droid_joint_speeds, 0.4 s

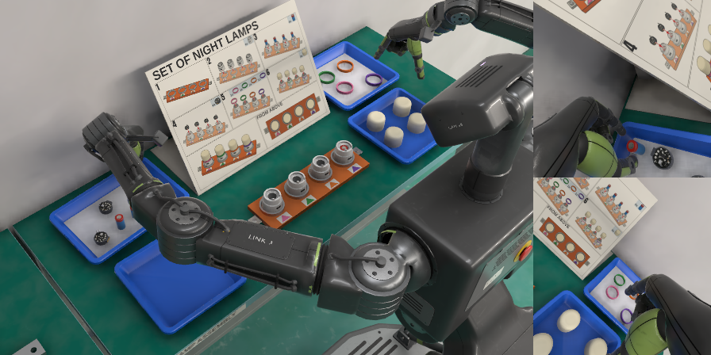R joints 104 78 -80 120 84 -78 34, 432 -308 171, -1 0 -100, 98 18 -1, 72, tips 15 -12 123, 15 106 124, 6 43 74, -10 40 66, -21 39 60. L joints 93 36 -97 45 119 -60 -43, 666 281 57, -1 0 -100, -72 70 0, 18, tips 16 -23 125, 15 -70 126, 6 -44 74, -10 -40 66, -21 -39 59. Torso joints 289. Base. Camera -256 712 1106, 50 -44 -75, -66 -75 0

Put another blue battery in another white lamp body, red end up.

[0.00, 0.00, 0.00, 0.00, 0.00, 0.00, 0.00, 0.25, 0.000, 0.000, 0.000, 0.000, 0.000, 0.000, 0.000, 0.000, 0.000, 0.000, 0.000, 0.000, 0.000, 0.000, 0.000, -0.07, 0.01, 0.02, 0.02, -0.02, 0.06, -0.02, 0.93, -0.002, -0.014, 0.000, 0.000, 0.019, 0.000, 0.000, 0.000, 0.000, 0.000, 0.000, 0.000, 0.000, 0.000, 0.000, 0.000, 0.000, 0.000, 0.000]
